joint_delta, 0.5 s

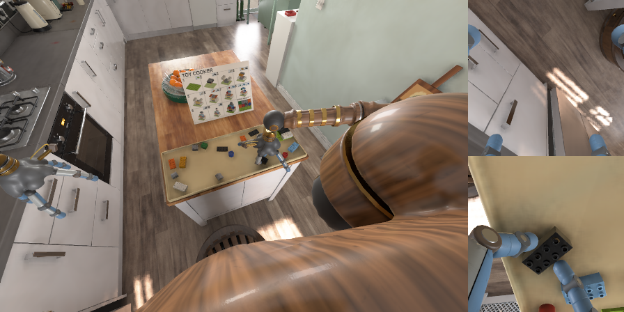R joints 81 82 -118 134 -115 76 -64, 432 -352 34, 0 1 -100, 53 -85 0, 36, tips 0 -28 179, 146 0 157, 0 28 178, -146 0 157. L joints 75 106 -112 110 99 -64 119, 579 503 163, 0 0 -100, 0 -100 0, 195, tips 0 110 179, 110 0 179, 0 -110 179, -110 0 179. Torso joints 436. Camera 98 -28 765, 48 -22 -85, -42 -91 0

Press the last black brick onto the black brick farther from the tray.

R501499497499497498499491t500505500i500500501m500496500r500500500
